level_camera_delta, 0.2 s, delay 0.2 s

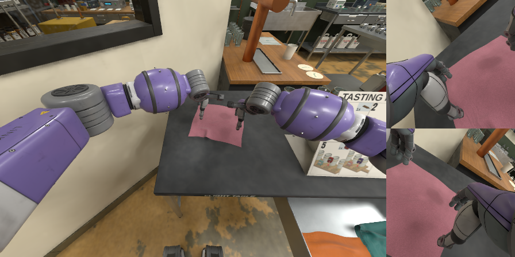R 201 417 400, 0 100 0, 21 0 98, 72, tips 15 3 124, 21 90 125, 4 90 125, -13 91 121. L 46 412 460, 1 100 1, -21 1 -98, 72, tips 14 -4 125, 21 -90 125, 3 -90 125, -13 -91 122. Base. Head 0 50. Camera 1331, 0 77 64, 100 0 0

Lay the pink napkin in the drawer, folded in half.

R501496515501502499499t500499500i500500500m500500500 L499500496500501500499t500500500i500500501m500500500r500500500 B500500500
